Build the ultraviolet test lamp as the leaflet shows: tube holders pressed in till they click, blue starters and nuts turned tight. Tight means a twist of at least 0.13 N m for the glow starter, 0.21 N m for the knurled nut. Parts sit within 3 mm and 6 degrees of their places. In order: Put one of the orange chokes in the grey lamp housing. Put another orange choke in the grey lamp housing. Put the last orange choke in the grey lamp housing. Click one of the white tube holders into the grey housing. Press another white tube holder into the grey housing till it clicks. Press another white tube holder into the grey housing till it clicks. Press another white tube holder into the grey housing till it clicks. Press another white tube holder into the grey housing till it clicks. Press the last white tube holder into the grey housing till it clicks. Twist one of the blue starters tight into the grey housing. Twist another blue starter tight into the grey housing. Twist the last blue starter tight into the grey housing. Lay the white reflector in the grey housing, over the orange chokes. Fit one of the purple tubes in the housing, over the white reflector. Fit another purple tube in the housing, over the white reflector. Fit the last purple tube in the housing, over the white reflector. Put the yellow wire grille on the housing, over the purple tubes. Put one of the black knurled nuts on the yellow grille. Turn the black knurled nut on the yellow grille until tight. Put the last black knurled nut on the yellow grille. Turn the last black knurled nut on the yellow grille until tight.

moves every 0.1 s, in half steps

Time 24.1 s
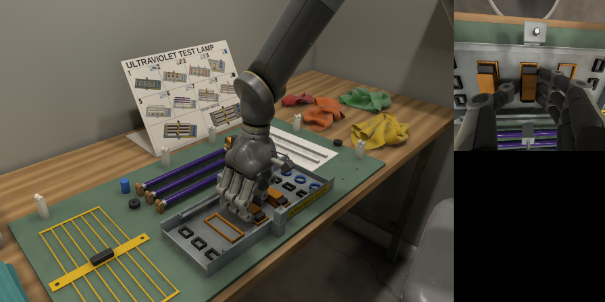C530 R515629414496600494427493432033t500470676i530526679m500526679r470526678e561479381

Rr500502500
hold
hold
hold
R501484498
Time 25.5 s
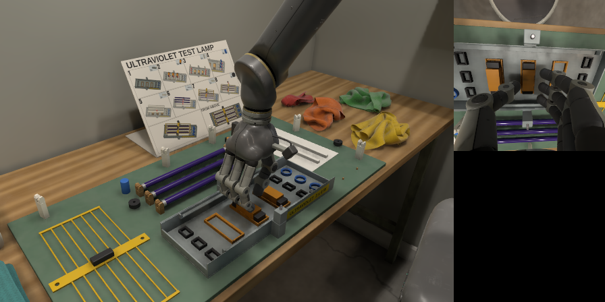C530 R515621414496600494427493432035t500470676i530528679m500528679r470528678e564475377

Rt500470507i500541504m500529505r500545503
Rt500451504i500572492m500544503r500576490
Rt500448497i500577477m500550497r500571482
Rt500463494i500554476m500535495r500546481
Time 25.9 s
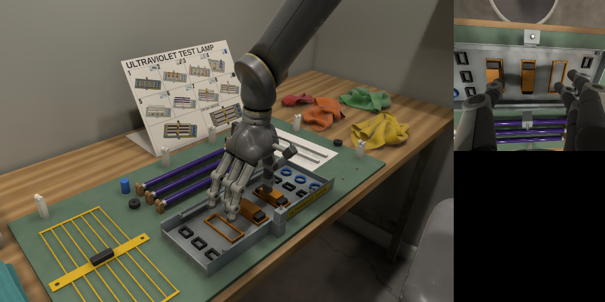C530 R515621414496600494427493432121t500428682i530597675m500572683r470598674e564475377

Ri500523486m500519495r500521487
Rt500490497i500510492r500513490
Rt500495498r500509493
R500498500t500503499m500497500
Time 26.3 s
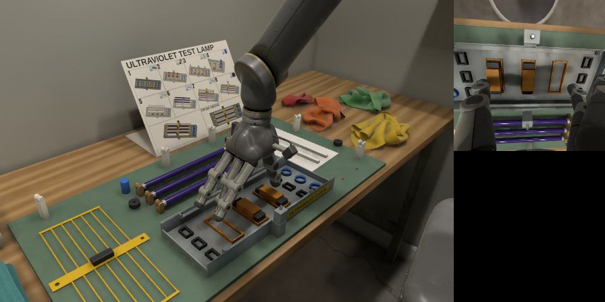C530 R515621414496600494427493432152t500408677i530622659m500590678r470621660e564475377

R500488500t500512499m500488500
R499476502m500488500
R498462508t500509499m500490499
R499452520500502500500t500508499m500490499
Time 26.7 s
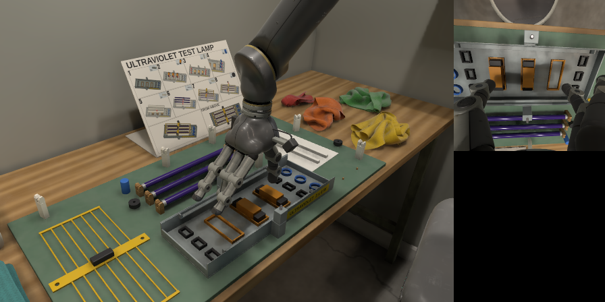C530 R515616415496600494427493432134t500420676i530624657m500577678r470625657e566473374

R498456544498506499500t500507500m500489500
R496466570498510499500t500507500m500488500
R492484595500514500500t500507500m500487500
R490496612502516501500t500507500m500488500
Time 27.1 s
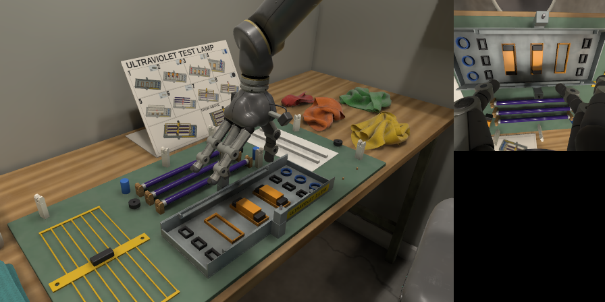C530 R513608430496600494422493438111t500428676i530624657m500562678r470625657e567475378

R491500619501516498500t500508500m500488500
R491500619501514498500t500508500m500488500
R491502619502514501500t500509500m500488500
R491502619504516502500t500509500m500488500
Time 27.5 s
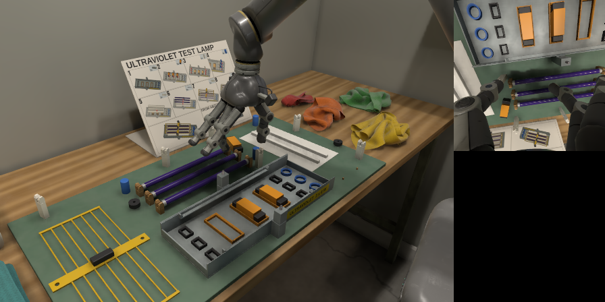C530 R511608453496600495416494446091t500435676i530624657m500550678r470625657e563486392

R490500621504516500500t500510500m500488500
R489502618503516499500t500510500m500488500
R490506612502514501500t500510500m500495500
R493512602504514502500t500511500m500495500
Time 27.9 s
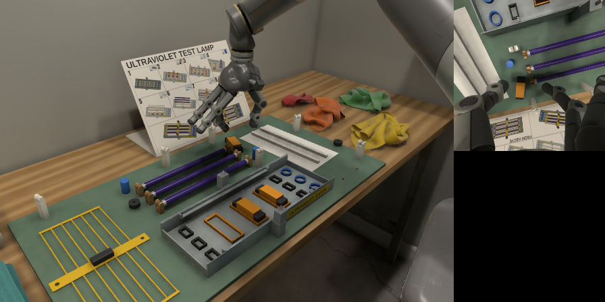C530 R509609482496600496409494458064t500447676i530624657m500535678r470625657e558504405

R493524580504510500500t500511500m500497500
R493538553504506500500t500512500m500497500
R495546527t500512499
R500548509502502501500t500503499i500499501m500493499
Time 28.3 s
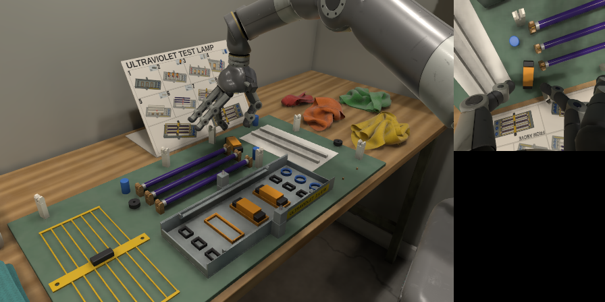C530 R508616495496600497407495463048t500460676i530624657m500532678r470625657e555519413

R502536501t500511497i500495504m500481494r500497503
R500524500t500502500i500500499m500498500r500500499
Rt500510498i500497502m500493498r500498502
Rt500500501i500503497m500511503r500502498
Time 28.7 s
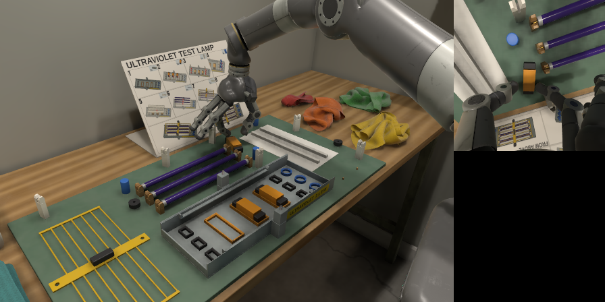C530 R508622495496600497407495464033t500467675i530622659m500523676r470623658e555522414

R500500500i500503498
hold
Rr500503497
hold
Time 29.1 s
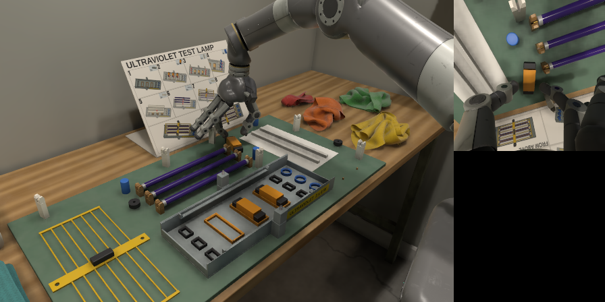C530 R508622495496600498407495463041t500467676i530625657m500531678r470622659e555522414

hold
R498508499
R498518499
R498528499
R501534498t500503500m500496500r500502498
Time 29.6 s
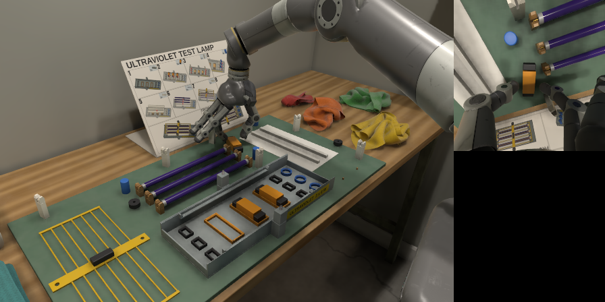C530 R508626495496600498407495464041t500467676i530625657m500531678r470622659e554523415

R500528500t500504500m500495500
R500516500t500504500
Rt500504500m500495500r500503497
Rt500504500m500495500
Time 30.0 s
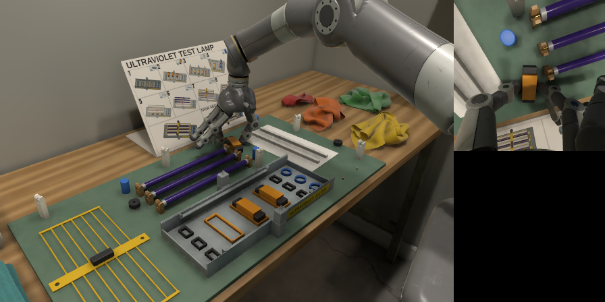C530 R508630495496600498407495463032t500471675i530625657m500526678r470621660e554525415

R500500500t500504500m500495500
Rt500504500m500495500
Rt500504500m500501500
Rt500506498i500498502m500489496r500503497
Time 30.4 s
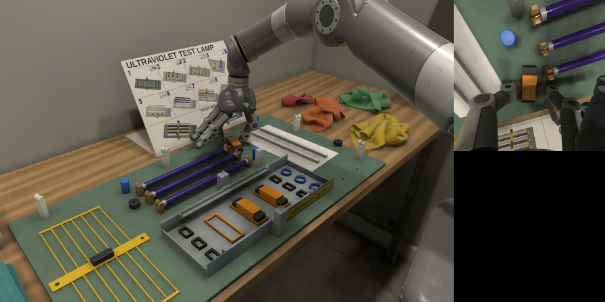C530 R508630495496600498407495463025t500474676i530625657m500523678r470621661e554525415

Rt500516494i500494505m500472488r500500499
Rt500526488i500493506m500458478r500496503
Rt500527487i500493506m500457476r500494505
R500498500t500528487i500492506r500495504
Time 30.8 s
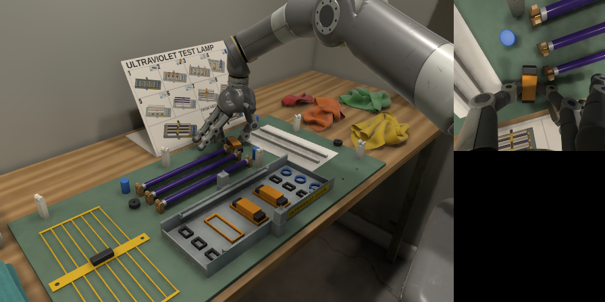C530 R508630495496600498407495463021t500476675i530619662m500520677r470613666e554525415

R500494500i500492506r500496502
R500486500i500492506r500497502
R500478500i500492505r500497502
R500460500i500494504r500494504
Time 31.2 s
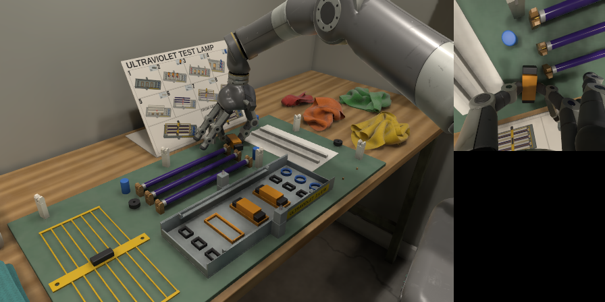C530 R508627495496600498407495463021t500476675i530607671m500520677r470609670e554524415

R500438500i500497502r500496503
R500424496i500497502r500498501
R501422489500498500500i500498501
R498432470500496500500
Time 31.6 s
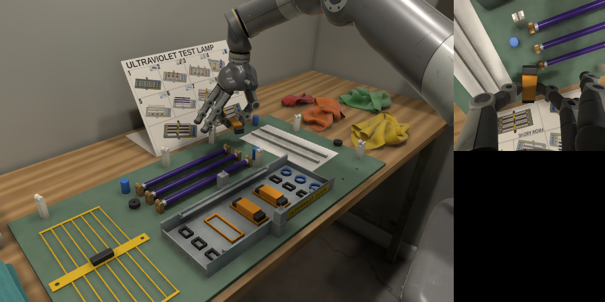C530 R508613494495600498407495463021t500476675i530604673m500520677r470605672e556516412

R496450446500494500500r500498501
R492470419500492500500i500498501r500497502
R490486398498488499500
R490494384498486499500
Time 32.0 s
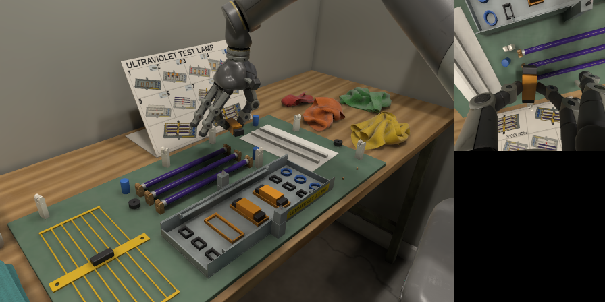C530 R506606477495600498410495457021t500476675i530603673m500520677r470603673e558499401

R492496381500488500500i500498501r500500499
R492496381498488499500
R489496382498486499500i500498501r500500499
R491498383498486499500i500498501r500495502
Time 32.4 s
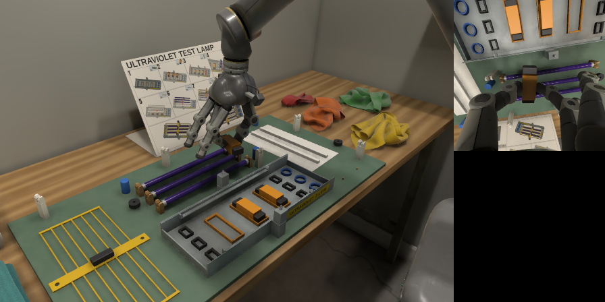C530 R504606448495600498416495447021t500476675i530601674m500520677r470602673e560484388

R490498380498486499500r500493503
R491498383498486499500e502462440
R491498383498486499500
R490498384498488499500
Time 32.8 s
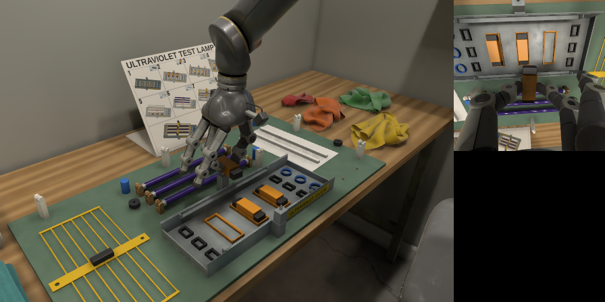C530 R501606421496600497422495438021t500476675i530600675m500520677r470596676e562475374

R492500388498488499500
R492512406498488499500
R494526429498492499500
R497542458498496499500
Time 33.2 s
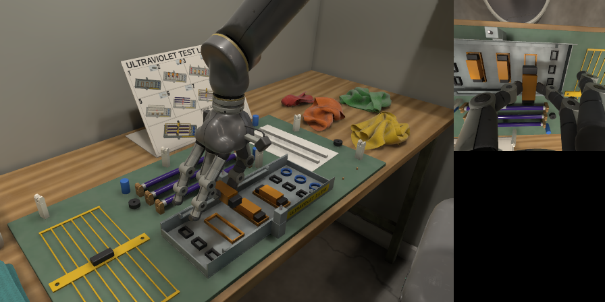C530 R500609403496600497426495433021t500476675i530600675m500520677r470596676e562471366

R498554481
R501556494
R501552498
R500540500
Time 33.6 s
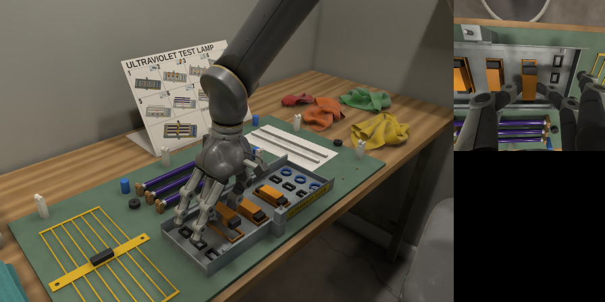C530 R500623401497600496426495433021t500476675i530600675m500520677r470596676e556476371

R500526500
R500510500
hold
R500498500
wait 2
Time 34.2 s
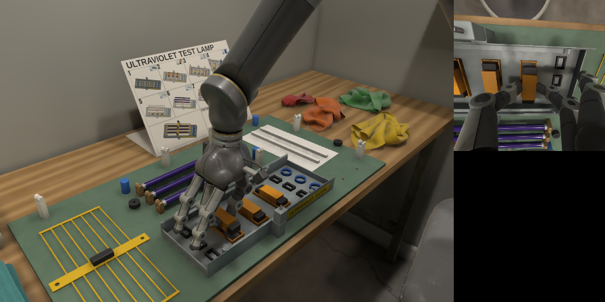C530 R500625401497600496426495432021t500476675i530600675m500520677r470595676e554478373

hold
R503502499499500502500
R504506500
R504512500497500501500
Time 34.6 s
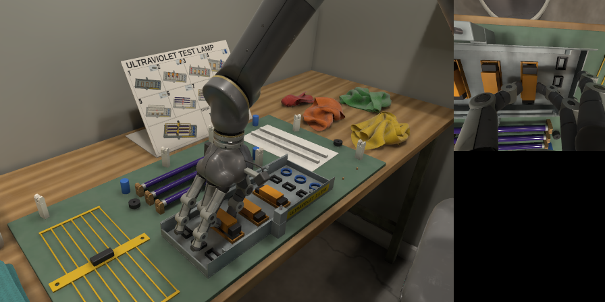C530 R500626401496600496426494433021t500476675i530600675m500520677r470595676e554478374

R501516498
R500514500
R500510500t500521491i500499500m500467484
Rt500507498m500488496
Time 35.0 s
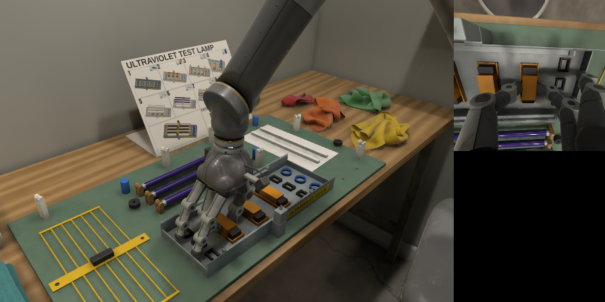C530 R500629401496600495426493433021t500476675i530599675m500521677r470595676e553480376

Rt500499500i500501500m500501500
Rt500498500i500501500m500502500
Rt500497500m500502500
Rt500497500m500502500
Rt500497500m500502500
hold
